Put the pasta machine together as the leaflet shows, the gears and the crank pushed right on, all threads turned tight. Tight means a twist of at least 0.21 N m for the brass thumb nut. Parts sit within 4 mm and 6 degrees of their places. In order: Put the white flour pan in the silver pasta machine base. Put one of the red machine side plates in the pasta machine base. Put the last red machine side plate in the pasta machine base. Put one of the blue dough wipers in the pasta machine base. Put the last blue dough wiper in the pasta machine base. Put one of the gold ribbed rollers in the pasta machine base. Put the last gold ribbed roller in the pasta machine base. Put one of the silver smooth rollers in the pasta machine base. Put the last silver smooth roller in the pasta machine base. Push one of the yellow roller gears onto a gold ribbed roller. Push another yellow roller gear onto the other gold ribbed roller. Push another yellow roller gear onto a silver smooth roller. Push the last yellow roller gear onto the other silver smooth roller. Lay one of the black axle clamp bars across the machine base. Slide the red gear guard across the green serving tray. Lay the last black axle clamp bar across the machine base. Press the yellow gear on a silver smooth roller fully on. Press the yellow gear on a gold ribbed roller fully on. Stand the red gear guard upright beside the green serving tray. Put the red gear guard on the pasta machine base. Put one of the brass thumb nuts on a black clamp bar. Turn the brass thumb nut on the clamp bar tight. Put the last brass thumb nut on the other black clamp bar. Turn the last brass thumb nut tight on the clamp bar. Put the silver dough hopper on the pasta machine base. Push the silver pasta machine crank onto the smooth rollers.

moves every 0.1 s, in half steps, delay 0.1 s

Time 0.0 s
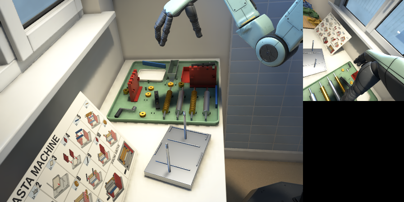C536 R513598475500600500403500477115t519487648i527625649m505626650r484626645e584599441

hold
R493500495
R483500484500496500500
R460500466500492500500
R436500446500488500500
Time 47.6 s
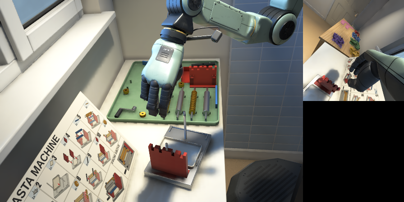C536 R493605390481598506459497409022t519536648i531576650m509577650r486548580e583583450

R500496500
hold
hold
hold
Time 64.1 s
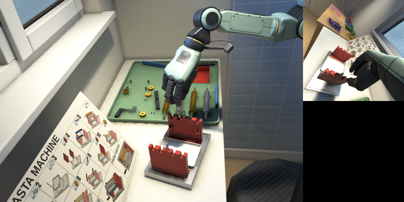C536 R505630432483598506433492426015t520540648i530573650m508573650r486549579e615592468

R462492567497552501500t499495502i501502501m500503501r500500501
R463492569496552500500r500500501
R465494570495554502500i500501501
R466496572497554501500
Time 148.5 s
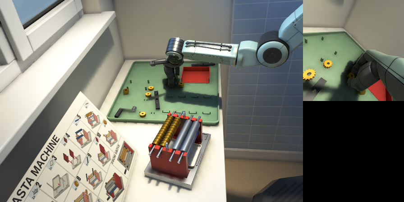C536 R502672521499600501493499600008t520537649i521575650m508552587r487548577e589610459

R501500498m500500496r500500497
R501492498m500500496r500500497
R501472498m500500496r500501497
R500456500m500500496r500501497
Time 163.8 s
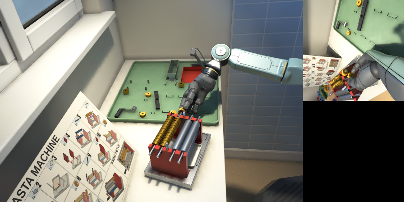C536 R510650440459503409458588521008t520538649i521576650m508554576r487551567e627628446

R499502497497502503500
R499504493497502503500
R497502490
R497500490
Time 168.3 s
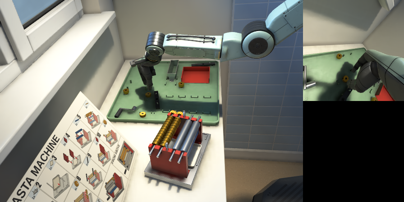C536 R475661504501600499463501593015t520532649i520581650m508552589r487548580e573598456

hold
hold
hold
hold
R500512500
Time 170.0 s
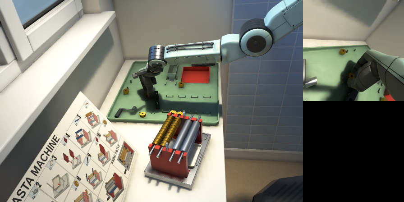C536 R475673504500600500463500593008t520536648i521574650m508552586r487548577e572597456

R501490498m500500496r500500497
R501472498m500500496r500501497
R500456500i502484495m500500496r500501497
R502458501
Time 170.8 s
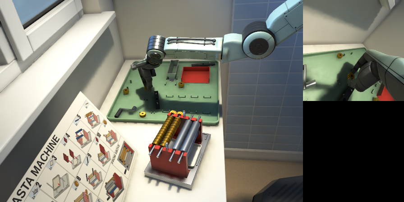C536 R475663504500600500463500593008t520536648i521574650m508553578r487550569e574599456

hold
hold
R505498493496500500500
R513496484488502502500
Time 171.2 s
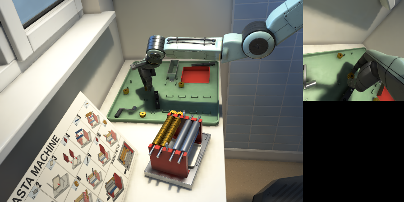C536 R475663503500600499463500593008t520536648i521574650m508554576r487551567e574599456

R527492472478504506500
R537490457468506510500
R548488446459506511500
R552488441452508513500
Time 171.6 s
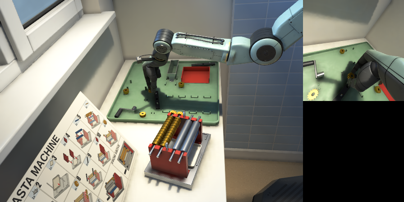C536 R481661495494598481466516593008t520536648i521574650m508554576r487551567e581605455

R552488437452508513500
R554490438452508513500
R554490436450508512500
R554492436449508514500
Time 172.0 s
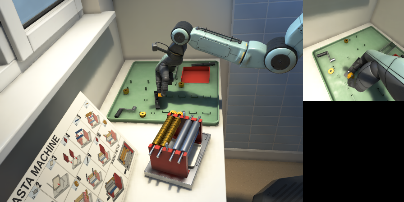C536 R493658480482584449468545584008t520536648i521574650m508554576r487551567e594614455

R553492435449508514500
R553492433450508512500
R553494435450508512500
R553496433449506514500
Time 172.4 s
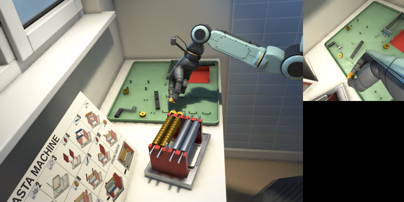C536 R504655464471558424467569565008t520536648i521574650m508554576r487551567e609622453

R553494433449508514500
R551494432451508514500
R549496434453506513500
R541496437459506511500
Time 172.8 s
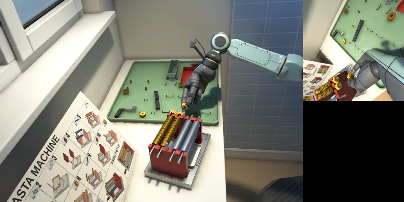C536 R515652448461523411462584538008t520536648i521574650m508554576r487551567e625628447

R526498446469506507500
R514500456479504504500
R503500471
R497500486
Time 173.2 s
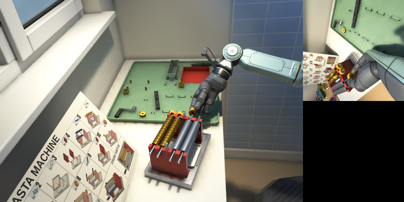C536 R520651437457503410459588522008t520536648i521574650m508554576r487551567e637630441

R498500495
hold
R501500498499500502500
hold
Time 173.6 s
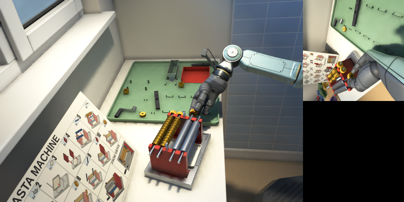C536 R519650436457503410459588522008t520536648i521574650m508554576r487551567e637630441

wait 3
R500502500
R499502497500498500500
R498502495
R496500494
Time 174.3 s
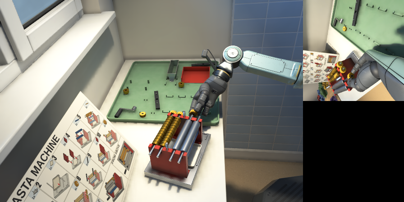C536 R519651435458502409458588521008t520536648i521574650m508554576r487551567e637630441

R495500491
R495500491
R495500491
R495500491
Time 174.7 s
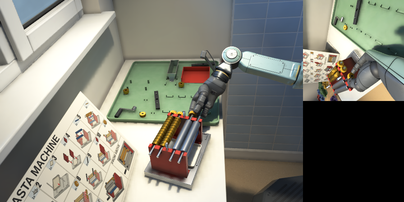C536 R518651434458502409458588521008t520536648i521574650m508554576r487551567e636630441

R496500490
R496500490
R495500491
R497500492
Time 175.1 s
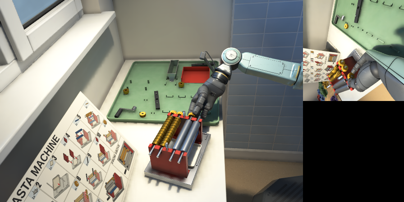C536 R517651432458502409458588521008t520536648i521574650m508554576r487551567e636630441

R498500495
R499500497
hold
hold
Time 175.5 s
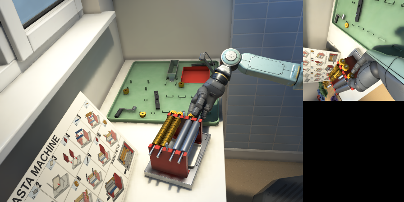C536 R517651430458502409458588521008t520536648i521574650m508554576r487551567e636630441

Rt501508498i501492498
Rt500499500i500499500
Ri500501500
hold
Rt500500499i500501500
Rt500499500
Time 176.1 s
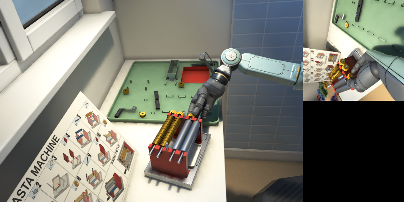C536 R517651430458502409458588521011t520534648i521576650m508554576r487551567e636630441

R502500505t500496500i499504500
R504500510t500496500i499504499
R509500525t500497500i499504499m500500502r500499502
R510500539504496500500t500501501i500501500r500499506
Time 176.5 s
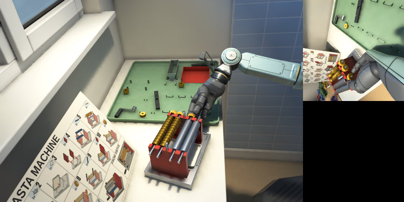C536 R518651432458502409458588521017t520531648i520580650m508554576r487551567e636630441

R499500545514490503500m500498509r500497508
R484500543523486507500m500499509r500498508
R470500537531480508500m500500505r500499506
R457500530537474509500m500500503r500500504
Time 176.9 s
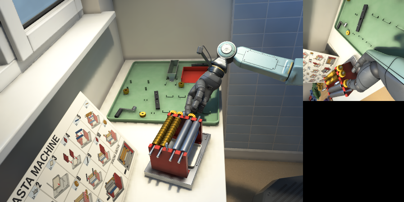C536 R517652442466512407453583529015t520532649i520581650m508552585r487548576e631629444

R451500525542472509500m500500503
R451500525541472510500
R451498525541472510500m500500503
R451498525543474511500m500500502
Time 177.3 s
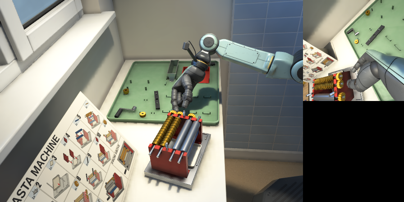C536 R507653448484539409439568540015t520532649i520580650m508552587r487548579e617625451

R452500521543474511500r500500501
R452502521541474510500
R452500521541474510500
R454500522541474510500
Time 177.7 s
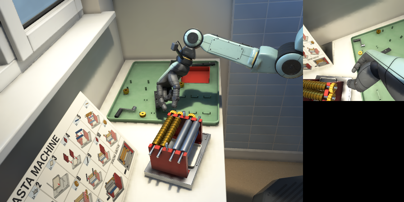C536 R496654454497565424425549544015t520532649i520580650m508552589r487548580e604620454

R453502520540472512500
R453502520542472513500
R455502520542474513500
R455502520542474513500
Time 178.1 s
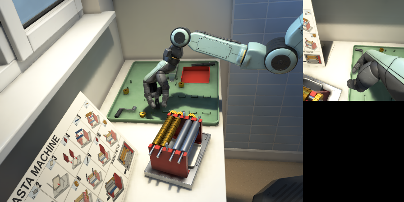C536 R486655459505586449412528539015t520532649i520580650m508552589r487548580e594614454

R456504519541474510500
R456504519541474510500
R458506517540474512500
R463510517537476511500
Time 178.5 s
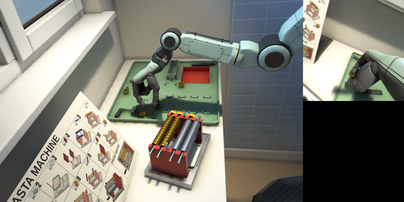C536 R476657465505598479404510525015t520532649i520580650m508552589r487548580e587610453

R469516513530480510500
R479522509521486507500
R491522505511492505500
R497514503
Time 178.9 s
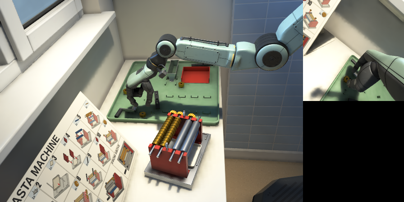C536 R470661469501600499401501512015t520532649i520580650m508552589r487548580e584608451

R500508500
hold
hold
hold
hold
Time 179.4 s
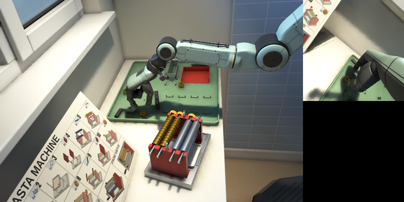C536 R469662469500600500401500512015t520532649i520580650m508552589r487548580e584608451

R500514500
R500528500
R502540501
R502546501t500503500i500497500
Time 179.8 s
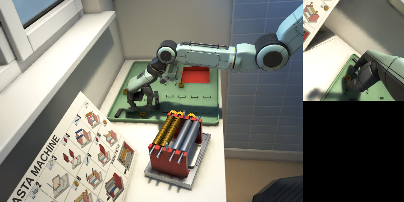C536 R469666469500600500401500512015t520532649i520580650m508552589r487548580e584608451

R502536501502502501500t500506500i501494500
R500520500
R500508500500500500500t500506500i501494500
Rt500505499i500496499r500500499
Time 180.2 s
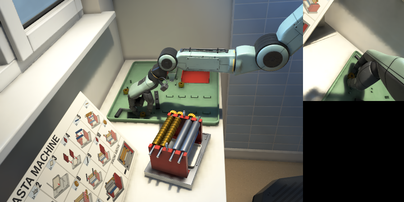C536 R469672469500600500401500513009t520536649i521577651m508552589r487548580e584608451

Rt501511497i501489497m500500497r500500497
Rt501517494i502484494m500500496r500500496
Ri503484494r500500496
Rt501518494i503482494m500500496r500500496
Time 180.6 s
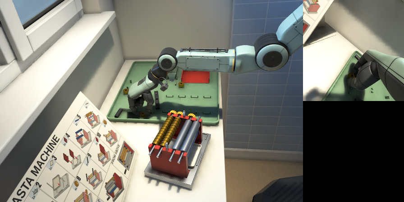C536 R469673469500600500401500513007t520538649i521575650m508552586r487548577e584608451

R503500499i503482495m500500496r500500497
R503492499m500500496r500500497
R501472498t502517495m500500496r500501497
R500456500
